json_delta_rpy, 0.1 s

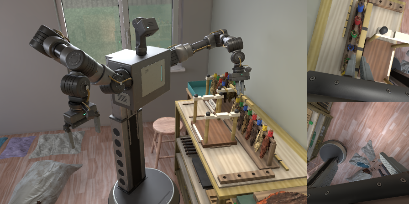R 270 -599 404, 0 0 -100, 0 -100 0, 110. L 530 333 293, 29 -24 -93, -70 -72 -3, 13. Camera 940 -1033 931, -55 70 -46, 79 61 -3

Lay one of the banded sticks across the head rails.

{"left": {"position": {"x": -19.6, "y": -16.8, "z": -2.0}, "rotation": {"roll": -0.4, "pitch": 0.1, "yaw": -0.1}, "grip": 0.00}}
